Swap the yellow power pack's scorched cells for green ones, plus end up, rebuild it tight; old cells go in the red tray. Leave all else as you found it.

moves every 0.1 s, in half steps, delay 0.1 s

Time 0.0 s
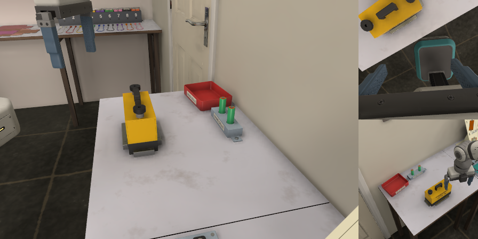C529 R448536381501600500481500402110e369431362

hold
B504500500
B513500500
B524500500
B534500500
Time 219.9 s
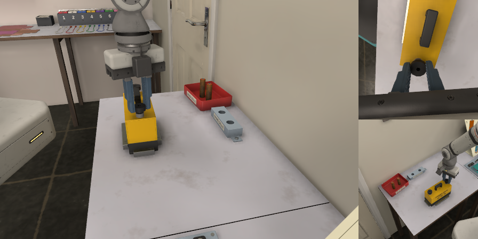C529 R478564377500600500595500532025e418436362

R500500500498620501500
R500500500500620500500
R500500500500618500500
R500500500498618501500
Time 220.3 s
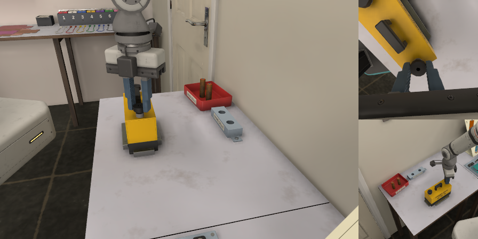C529 R478564377500600500587500451025e418436362

R498500501498618501500
R498500501497618499500
R498500501497618499500
R498500501498618501500
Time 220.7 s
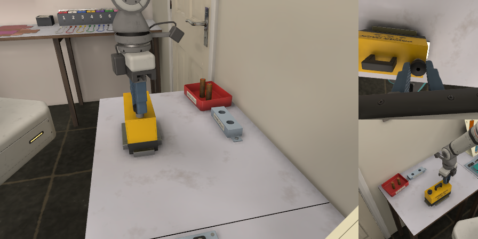C529 R478564377500600500522500403025e418436362

R498500501498620501500
R498500501498620501500
R498500501498618501500
R498500501498618501500
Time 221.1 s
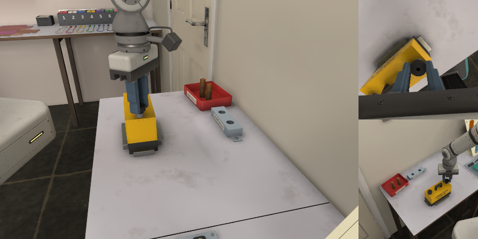C529 R478564377500600500443500418025e418436362

R499500503498618501500
R499500503498620501500
R499500503498620501500
R499500503500618500500
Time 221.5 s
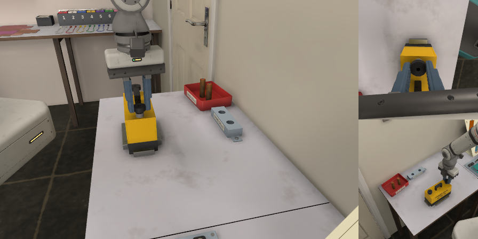C529 R478564377500600500401500488025e418436362

R499500503500618500500
R499500503500618500500
R501500502500616500500
R501500502500600500500
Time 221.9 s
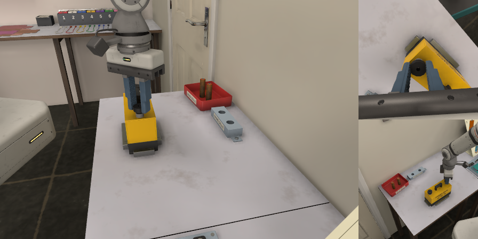C529 R478564377500600500423500564025e418436362

R501500502500578500510
R501500502500546500508
hold
hold
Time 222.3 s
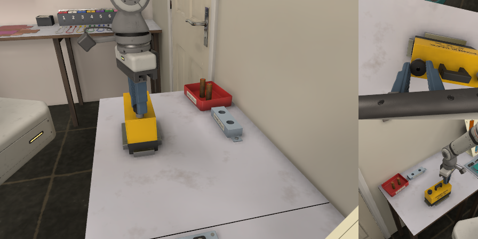C529 R478564377500600500452500588033e418436362

hold
hold
R500500500500472500500
R500500500500442500500
R500500500500412500500
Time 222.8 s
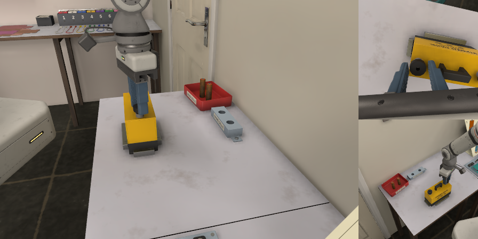C529 R478564377500600500442500581033e418436362

R500500500500394500500
R500500500500384500500
R500500500501382502500
R498500501501382502500
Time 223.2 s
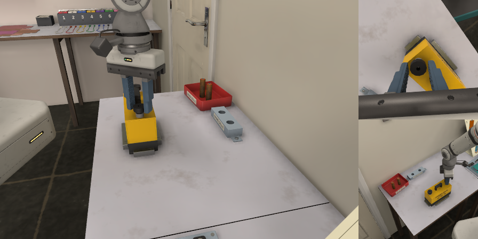C529 R478564377500600500402500521033e418436362

R500500500503382501500
R500498500502380499500
R500498500500380500500
R500500500500382500500
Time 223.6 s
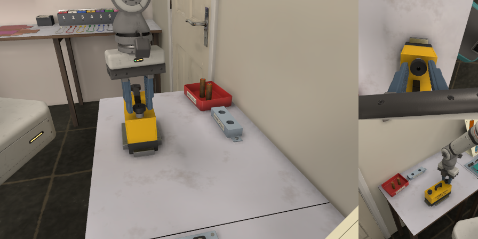C529 R478564377500600500419500441033e418436362

R500500500501382502500
R499500498501382502500
R500500500502382499500
R500500500502382499500
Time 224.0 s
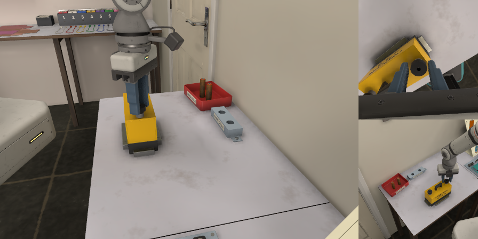C529 R478564377500600500489500401033e418436362

R500500500500382500500
R500500500500380500500
R500500500500380500500
R499498498501382502500
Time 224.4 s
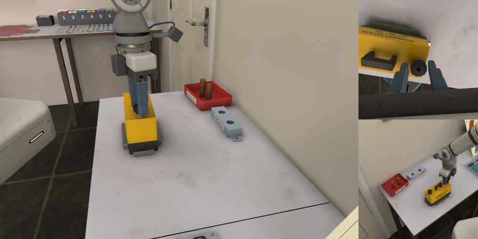C529 R478564377500600500566500425033e418436362

R500498500501382502500
R500500500502382499500
R500500500502382499500
R498500501500382500500
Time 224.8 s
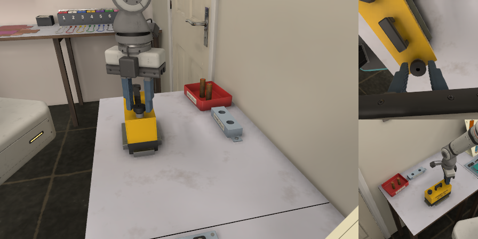C529 R478564377500600500600500498033e418436362

R500500500500382500500
R500500500500380500500
R500498500502384499500
R500500500500400500500
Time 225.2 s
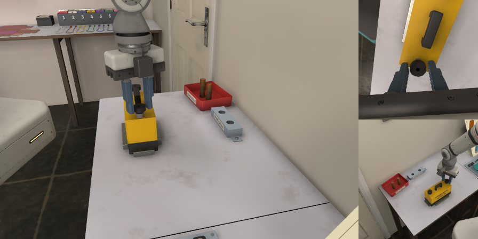C529 R478564377500600500568500573033e418436362

R500500500500422500500
R500500500501454502500
hold
R500500500500498500500
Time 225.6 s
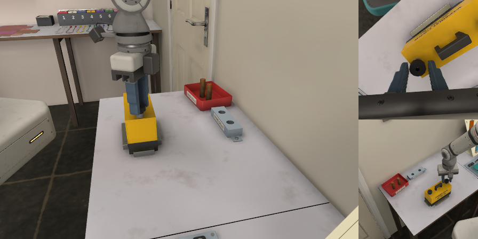C529 R478564377500600500528500596033e418436362

R500500500500500500467
hold
hold
hold
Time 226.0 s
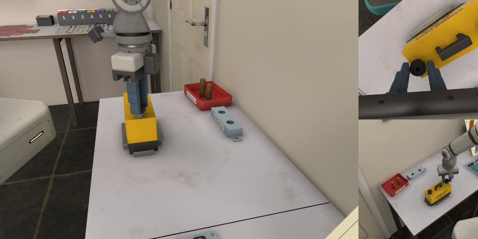C529 R478564377499600500528500596026e418436362

hold
hold
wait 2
R501500502499528498500
R501500502499560498500
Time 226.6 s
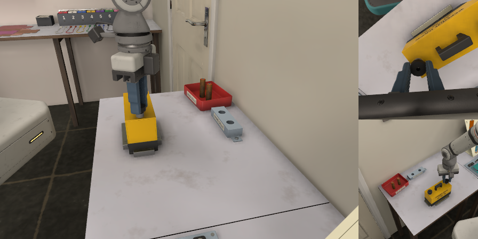C529 R478564377500600500539500592025e418436362

R500500500499590498500
R500500500499608498500
R500500500497616499500
R500500500497618499500
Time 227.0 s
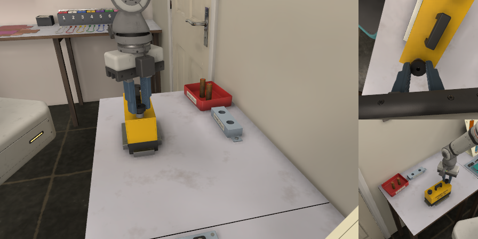C529 R478564377500600500587500550025e418436362

R500500500498618501500
R500500500500618500500
R500500500498618501500
R500500500498620501500
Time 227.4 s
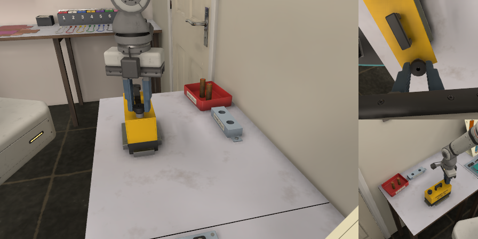C529 R478564377500600500595500470025e418436362

R498500501498620501500
R498500501498618501500
R498500501498618501500
R498500501498618501500
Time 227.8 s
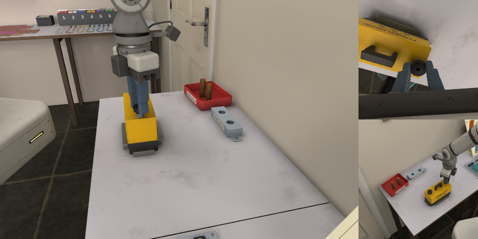C529 R478564377500600501542501409025e418436362

R498500501498620501500
R498500501498620501500
R498500501498618501500
R498500501496618502500
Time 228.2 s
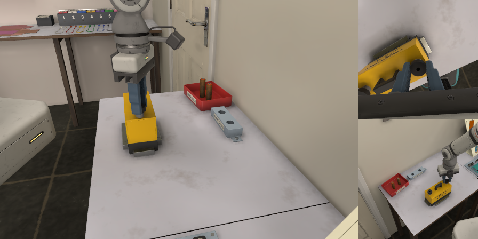C529 R478564377501600501461501408025e418436362

R498500501496618502500
R498500501498618501500
R498500501498618501500
R499500503499620503500
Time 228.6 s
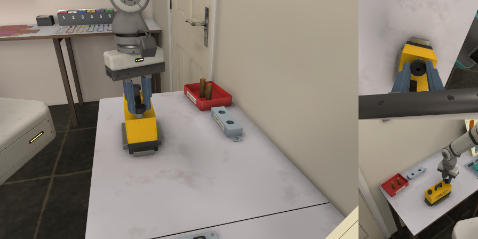C529 R478564377501600500406501467025e418436362

R499500503499620503500
R499500503498618501500
R498500501500618500500
R498500501500616500500
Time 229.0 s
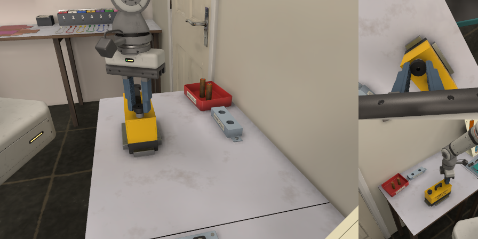C529 R478564377500600500412500547025e418436362

R499500503500600500500
R501500502500578500510
R501500502500546500508
hold
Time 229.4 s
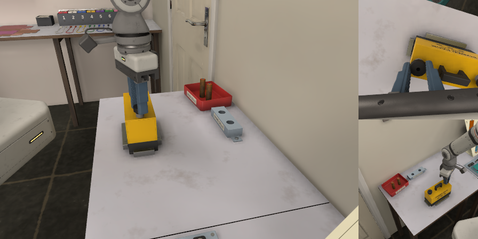C529 R478564377500600500451500587030e418436362

hold
hold
hold
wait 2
R499500498500472500500
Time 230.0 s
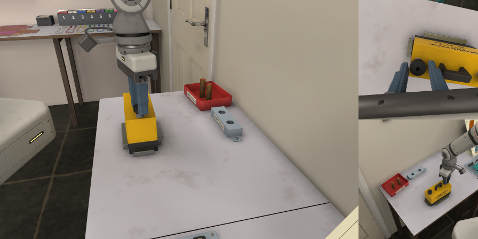C529 R479564377500600500451500587033e418436362

R500500500500442500500
R498500501501412502500
R498500501501394502500
R500500500500384500500
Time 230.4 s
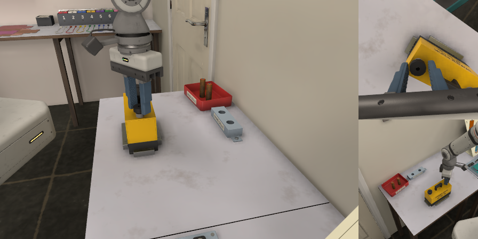C529 R478564377500600500413500549033e418436362

R500500500502382499500
R500498500502382499500
R499498498501382502500
R500500500500382500500
